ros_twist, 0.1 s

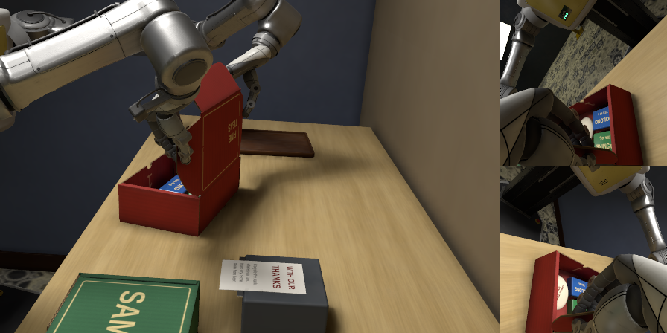R 693 -170 167, 27 35 -90, -81 59 -2, 1, tips 18 45 130, 24 59 132, 6 66 133, -11 70 132. L 695 149 168, 26 -35 -90, 83 56 2, 5, tips 18 -43 131, 24 -62 133, 7 -67 134, -12 -72 131. Base. Camera 1029 -963 473, -25 90 -35, 96 29 6

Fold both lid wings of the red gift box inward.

right_twist: {linear: {x: -0.020, y: 0.005, z: -0.001}, angular: {x: 0.00, y: 0.00, z: 0.00}}
right_gripper: {position: 0.000}
right_thumb: {thumb_x: 0.000, thumb_y: 0.000, thumb_z: 0.000}
right_index: {index_x: 0.008, index_y: -0.017, index_z: -0.006}
right_middle: {middle_x: 0.000, middle_y: -0.012, middle_z: -0.004}
right_ring: {ring_x: 0.000, ring_y: -0.012, ring_z: -0.006}
left_twist: {linear: {x: -0.014, y: 0.006, z: 0.004}, angular: {x: 0.00, y: 0.00, z: 0.00}}
left_gripper: {position: 0.009}
left_thumb: {thumb_x: 0.013, thumb_y: -0.170, thumb_z: -0.037}
left_index: {index_x: -0.016, index_y: 0.056, index_z: -0.017}
left_middle: {middle_x: 0.000, middle_y: 0.000, middle_z: 0.000}
left_ring: {ring_x: 0.000, ring_y: 0.023, ring_z: 0.000}
cmd_vel: {linear: {x: 0.000, y: 0.000}, angular: {z: 0.00}}
